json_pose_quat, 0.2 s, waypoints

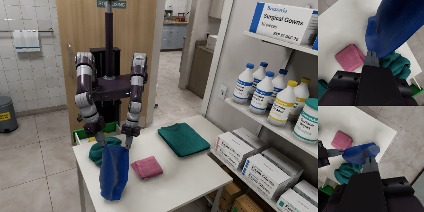R 630 -282 1133, 30 25 -92, 64 -77 0, 4. L 570 -119 1009, 26 -26 -93, -71 -70 0, 2. Base. Camera 1437 -533 1815, -72 49 -48, 51 85 10
{"right": {"position": [0.630, -0.282, 1.133], "rotation": [0.069, -0.922, -0.334, -0.186], "gripper": 0.004}, "left": {"position": [0.570, -0.119, 1.009], "rotation": [0.073, 0.907, -0.378, 0.172], "gripper": 0.002}, "base": [0.000, 0.000, 0.000]}

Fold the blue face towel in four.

{"right": {"position": [0.628, -0.284, 1.148], "rotation": [0.067, -0.921, -0.333, -0.191], "gripper": 0.001}, "left": {"position": [0.575, -0.101, 1.038], "rotation": [0.064, 0.907, -0.380, 0.168], "gripper": 0.000}}
